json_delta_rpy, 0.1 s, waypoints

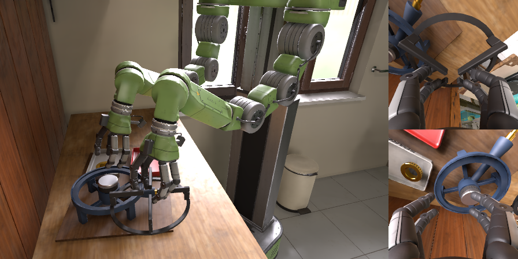R 669 -66 142, 34 -4 -94, 11 99 0, 68, tips 18 -42 147, 18 42 147, -18 42 147, -18 -42 147. L 679 167 161, 30 5 -95, -15 99 0, 43, tips 17 28 146, 18 -30 147, -18 -31 147, -18 29 146. Base. Camera 971 590 582, -64 -63 -44, -71 70 4

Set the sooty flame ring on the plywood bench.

{"right": {"position": {"x": 28.5, "y": 32.0, "z": -3.3}, "rotation": {"roll": 0.3, "pitch": -0.2, "yaw": -0.7}, "thumb": {"thumb_x": 0.0, "thumb_y": -0.7, "thumb_z": 0.0}, "index": {"index_x": 0.0, "index_y": 0.6, "index_z": -0.1}, "middle": {"middle_x": 0.0, "middle_y": -0.4, "middle_z": 0.1}, "ring": {"ring_x": 0.0, "ring_y": 0.4, "ring_z": 0.1}}, "left": {"position": {"x": -5.1, "y": 50.0, "z": 1.0}, "rotation": {"roll": 0.3, "pitch": 0.1, "yaw": 0.2}, "grip": 0.23, "thumb": {"thumb_x": 1.2, "thumb_y": -28.8, "thumb_z": -12.3}, "index": {"index_x": 0.0, "index_y": 44.4, "index_z": -22.6}, "middle": {"middle_x": 0.0, "middle_y": 45.1, "middle_z": -22.8}, "ring": {"ring_x": 0.0, "ring_y": -42.6, "ring_z": -22.0}}, "base": {"forward": -0.1, "left": 0.2, "turn_left": 0.0}}
